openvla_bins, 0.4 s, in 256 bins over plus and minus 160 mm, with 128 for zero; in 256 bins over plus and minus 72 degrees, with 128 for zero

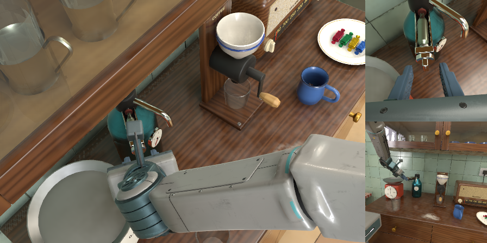R -77 72 747, -14 -17 97, 96 -27 9, 40. Camera 1742, -7 -55 -84

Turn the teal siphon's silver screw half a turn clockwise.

128 128 128 128 128 128 76
